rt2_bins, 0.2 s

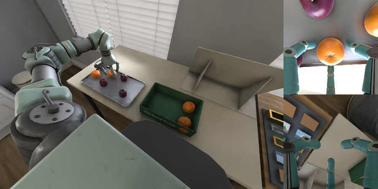R 371 -330 148, 0 0 -100, -17 99 0, 48, tips 0 -32 132, 28 16 133, -27 16 133. L 429 548 32, 0 0 -100, -50 87 0, 76, tips 0 47 146, 40 -23 146, -40 -23 146. Base. Head 36 52. Camera 85 45 526, 50 36 -79, 58 -81 0

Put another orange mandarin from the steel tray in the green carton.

0 128 128 128 128 128 128 168 128 128 128 128 128 128 128 128 128 128 128 127 128 128 128 134 128 125 128 126 130 128 130 129 128 128 128 128 128 128
